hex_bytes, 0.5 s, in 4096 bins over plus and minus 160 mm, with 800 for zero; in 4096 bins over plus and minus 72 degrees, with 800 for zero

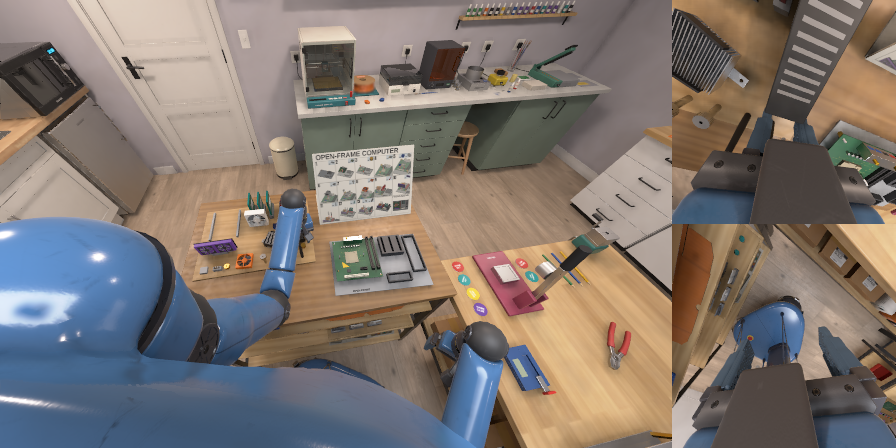R 317 749 96, 0 100 0, 82 0 -58, 94. L -132 730 487, 0 100 0, 94 0 35, 33. Base. Head 20 52. Camera 1639, 0 79 61, 100 0 0

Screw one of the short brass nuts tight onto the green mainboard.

80080080080080080000080B80C879800800800A6C800800800800800
